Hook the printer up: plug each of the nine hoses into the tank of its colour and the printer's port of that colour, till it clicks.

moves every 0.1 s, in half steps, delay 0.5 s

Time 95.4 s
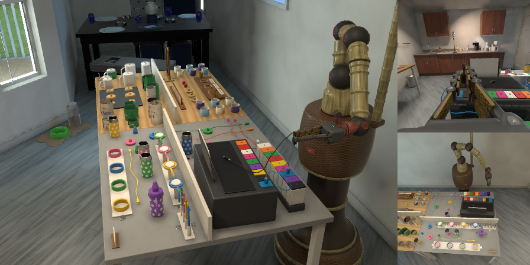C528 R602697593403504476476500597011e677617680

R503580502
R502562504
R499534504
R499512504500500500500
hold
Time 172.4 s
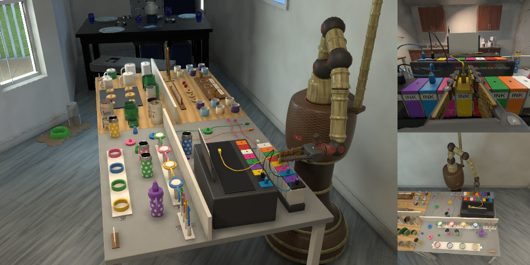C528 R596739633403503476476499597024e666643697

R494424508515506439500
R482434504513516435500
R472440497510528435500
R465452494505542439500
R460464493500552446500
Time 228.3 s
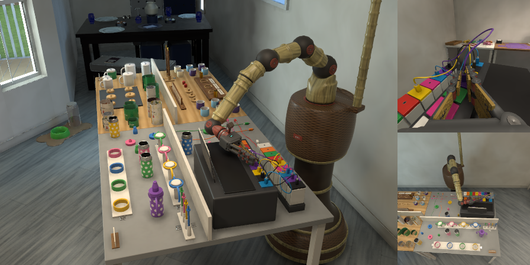C528 R558727613561518423422499438011e584645707

hold
hold
R503496502500500500513
hold
hold
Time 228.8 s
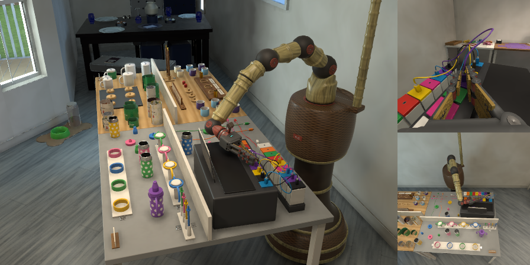C528 R558727613561518423421499438011e584644707

hold
hold
hold
hold
hold
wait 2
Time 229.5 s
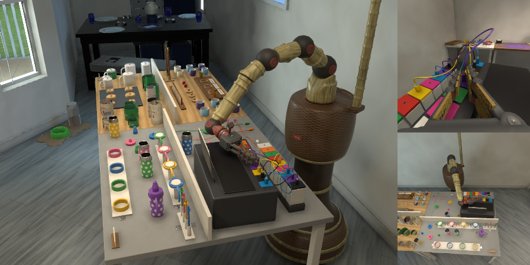C528 R558727613561518423421499438022e584644707

hold
hold
R503494502499502502500
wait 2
R500498503
hold
R499494504500500500504
R491472516
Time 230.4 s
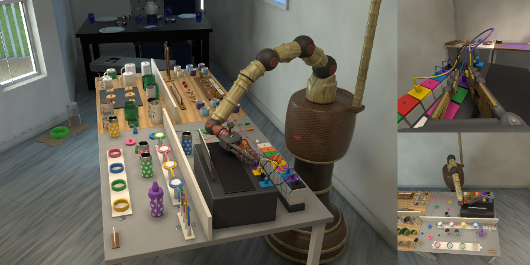C528 R558727613560518422421498439024e585643708

R481444526
R480408528
R486382522502498501500
R492362514505498504500
R495358511508496506500
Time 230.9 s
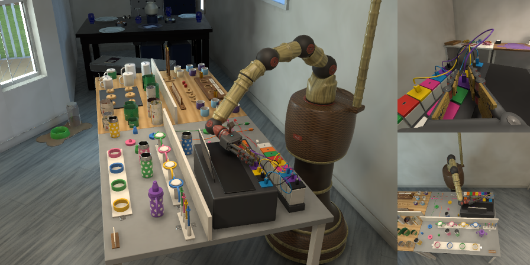C528 R558727614560518422421499439024e584642708

R490360520510492510500
R477370538515488513500
R457406570520484517500
R439452597525480520500
R430502613527476524500
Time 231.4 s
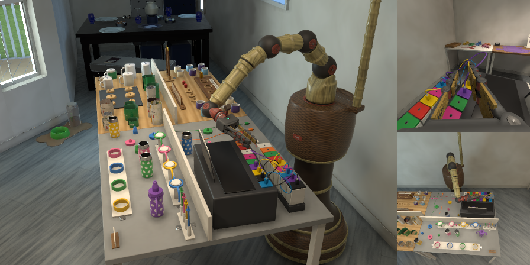C528 R554697619560522423421499438028e589622714

R430530613526472526500
R436548609524470528500
R440552607523470529500
R442552606523470534500
R441552608520472534500
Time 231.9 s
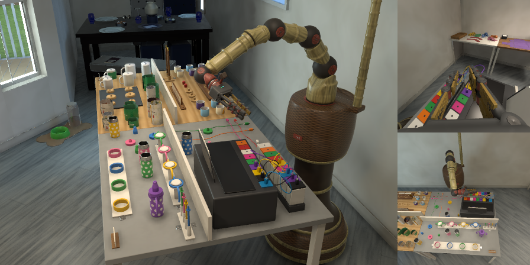C528 R544678634564542436430499429028e589612721

R442552606520472534500
R442556606520470534500
R442558606517470537500
R444558608515470538500
R446556609513470537500
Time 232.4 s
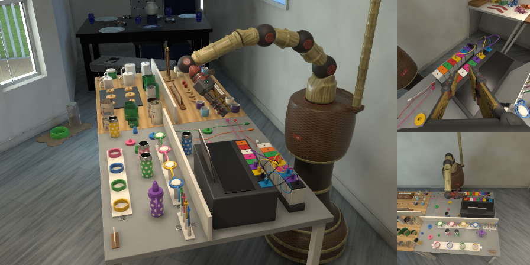C528 R527690661561570463449498414028e581620725

R446554609512470538500
R447558607509470539500
R444558608508470540500
R446560609505470541500
R446558609503470540500
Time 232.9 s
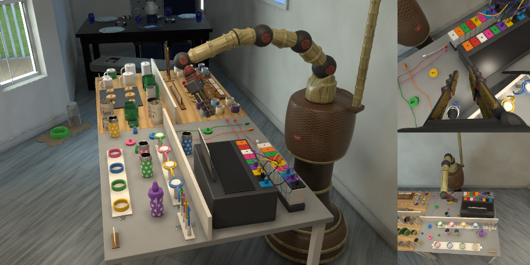C528 R509705691540591488474499403028e580619731

R447558610502472538500
R446560612500472537500
R446562612499476532500
R444560610498480526500
R442562611499486519500
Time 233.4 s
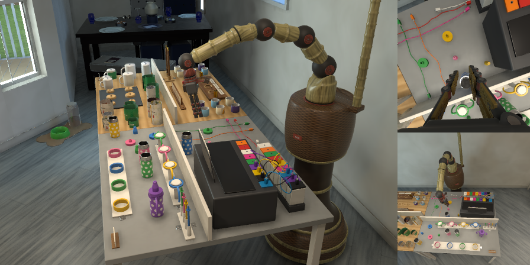C528 R495719716513599498497499400028e584614740

R440564610499490514500
R441570605
R445576599
R456582584
R467584565
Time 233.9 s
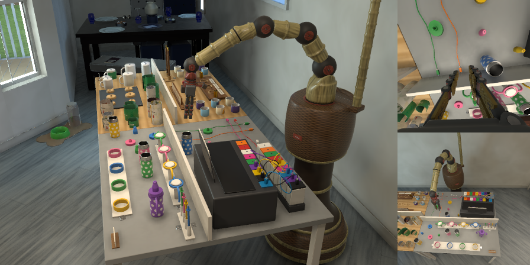C528 R478735747485599497518500402028e582618754

R483580537
R494570515
R502542501
hold
R506498499
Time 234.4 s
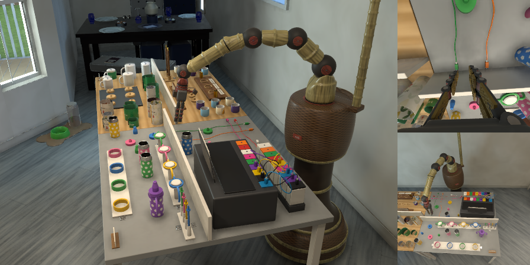C528 R464754770483598496520500402028e571639766

hold
hold
hold
R502496497
hold
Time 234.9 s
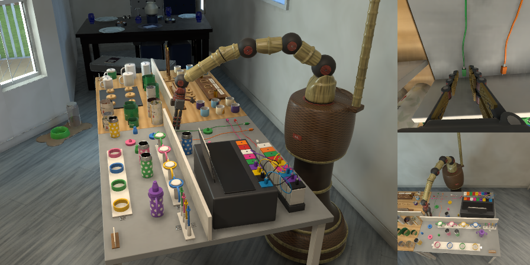C528 R463764772482598497520500402028e569646767

Re498532499
Re498532499
hold
hold
R503500500
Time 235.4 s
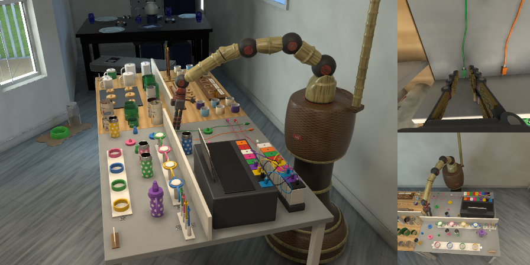C528 R463764772482598497520500402028e569646767

R504502501500500497500
R504504501
R503504500
R503506500
R506508499
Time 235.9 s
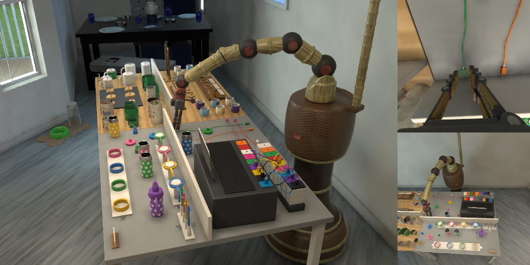C528 R463764772482598497520500402028e569647767

R504508501
R503508500
R503506500
R503504500
R503506500
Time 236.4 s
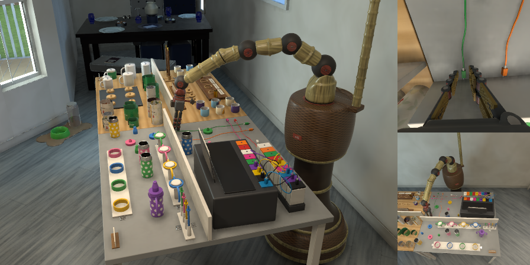C528 R463767772484599497520500402028e568650767

R503506500
R503508500
R503506500
R503496500
hold
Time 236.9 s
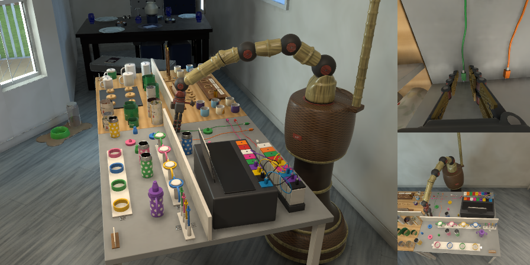C528 R463769772484599497520500402028e568652767

hold
hold
hold
hold
R503496500500500500472
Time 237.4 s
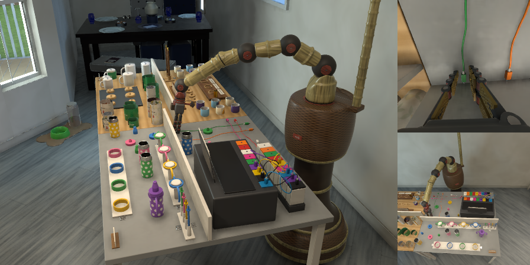C528 R463771772484599496520500402029e568653767

hold
hold
R504496501500500503500
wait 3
R504496498
hold
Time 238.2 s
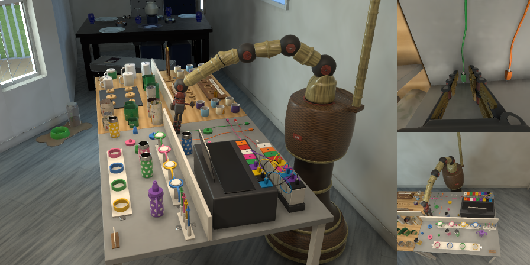C528 R463771772484599496520499402027e568653767

hold
hold
hold
hold
hold
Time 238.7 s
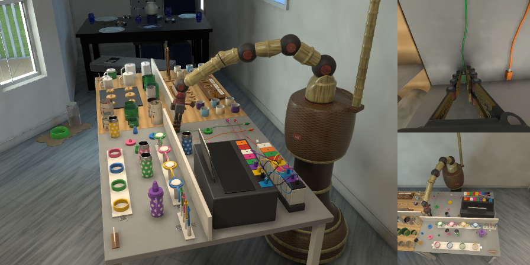C528 R463771772483598496520500402012e568652767

hold
hold
R504498501
hold
hold
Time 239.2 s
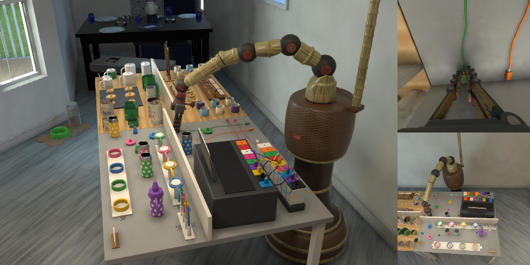C528 R463771772483598497520500402011e568652767

R503486500
R503470500
R503438500
R504412501
R509386501
R518374503
R535372506500498500500
R555382510500494497500
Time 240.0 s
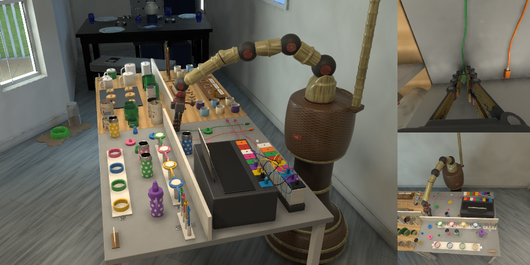C528 R463766772483598496520500402011e569648767

R577396514500490497500
R583412516500488497500
R560444509500490497500
hold
R503500500
